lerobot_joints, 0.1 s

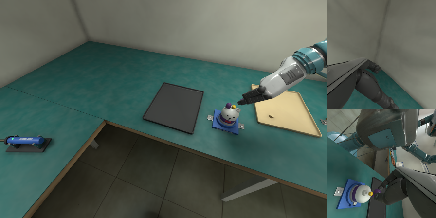R joints 104 58 -79 95 132 -79 -104, 523 -209 128, 33 33 -88, -66 75 3, 2, tips 15 35 125, 15 60 126, 6 45 63. L joints 153 42 -84 117 74 -98 144, 530 152 432, 69 -45 -56, -57 -82 -4, 96, tips 15 12 123, 21 -106 124, 4 -106 125. Torso joints 159. Base. Camera 214 8 407, 66 7 -75, 10 -99 0
{"right_j1.pos": 104.3, "right_j2.pos": 58.3, "right_j3.pos": -78.6, "right_j4.pos": 94.8, "right_j5.pos": 131.6, "right_j6.pos": -78.9, "right_j7.pos": -104.4, "right_grip.pos": 3, "right_thumb_x.pos": 15.2, "right_thumb_y.pos": 35.2, "right_thumb_z.pos": 124.7, "right_index_x.pos": 15.5, "right_index_y.pos": 60.4, "right_index_z.pos": 125.5, "right_middle_x.pos": 6.4, "right_middle_y.pos": 44.8, "right_middle_z.pos": 63.0, "left_j1.pos": 152.9, "left_j2.pos": 41.9, "left_j3.pos": -84.2, "left_j4.pos": 116.7, "left_j5.pos": 73.9, "left_j6.pos": -97.9, "left_j7.pos": 143.6, "left_grip.pos": 100, "left_thumb_x.pos": 15.1, "left_thumb_y.pos": 11.9, "left_thumb_z.pos": 123.1, "left_index_x.pos": 21.2, "left_index_y.pos": -105.7, "left_index_z.pos": 124.2, "left_middle_x.pos": 4.1, "left_middle_y.pos": -106.2, "left_middle_z.pos": 125.3, "t1.pos": 158.8, "forward.pos": 0.0, "left.pos": 0.0, "turn_left.pos": 0.0}

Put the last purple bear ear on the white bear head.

{"right_j1.pos": 101.9, "right_j2.pos": 58.8, "right_j3.pos": -78.8, "right_j4.pos": 95.2, "right_j5.pos": 130.4, "right_j6.pos": -77.5, "right_j7.pos": -106.0, "right_grip.pos": 0, "right_thumb_x.pos": 16.0, "right_thumb_y.pos": 43.4, "right_thumb_z.pos": 122.4, "right_index_x.pos": 16.5, "right_index_y.pos": 52.7, "right_index_z.pos": 123.3, "right_middle_x.pos": 6.4, "right_middle_y.pos": 44.9, "right_middle_z.pos": 63.1, "left_j1.pos": 152.9, "left_j2.pos": 41.9, "left_j3.pos": -84.2, "left_j4.pos": 116.7, "left_j5.pos": 73.9, "left_j6.pos": -97.9, "left_j7.pos": 143.6, "left_grip.pos": 100, "left_thumb_x.pos": 15.1, "left_thumb_y.pos": 11.9, "left_thumb_z.pos": 123.1, "left_index_x.pos": 21.2, "left_index_y.pos": -105.7, "left_index_z.pos": 124.2, "left_middle_x.pos": 4.1, "left_middle_y.pos": -106.2, "left_middle_z.pos": 125.3, "t1.pos": 158.7, "forward.pos": 0.0, "left.pos": 0.0, "turn_left.pos": 0.0}
